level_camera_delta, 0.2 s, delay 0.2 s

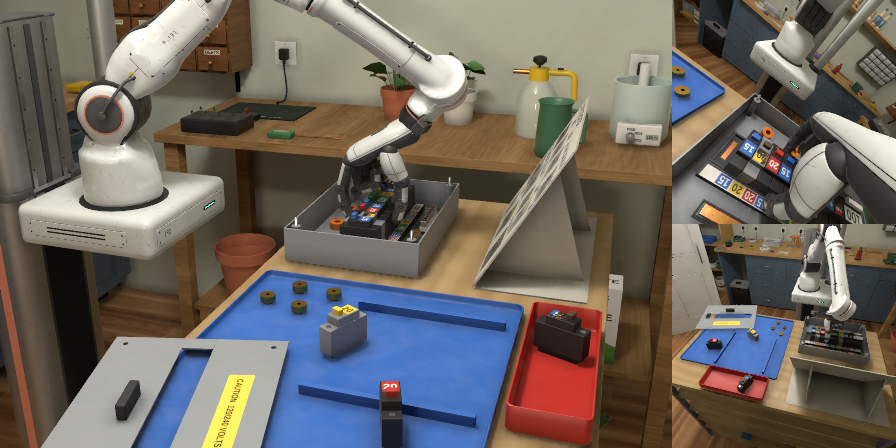R 65 533 1438, 2 100 0, -94 2 35, 52, tips 21 17 177, 21 116 178, 9 64 89, -14 61 80, -31 59 72. Base. Camera 599, -1 36 93, 100 2 0

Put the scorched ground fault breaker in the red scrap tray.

R500447500500500500511t500491500i500507500m500498514r500497508l501497511 B500500500
